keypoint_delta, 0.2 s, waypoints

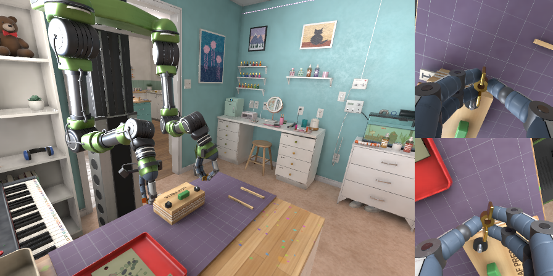R -179 402 576, 0 100 1, -55 0 84, 5, tips 0 -10 145, 12 15 147, -12 9 146. L 12 403 751, 0 100 0, 88 0 -47, 6, tips 0 12 145, 12 -11 146, -12 -12 146. Base. Camera 1370, 1 30 96, 100 -4 0

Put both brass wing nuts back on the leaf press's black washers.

R529500506494500509499499500t500508497i500490496m500493497 L483499479492499502504499497t500491497i500506498m500508497 B500500500
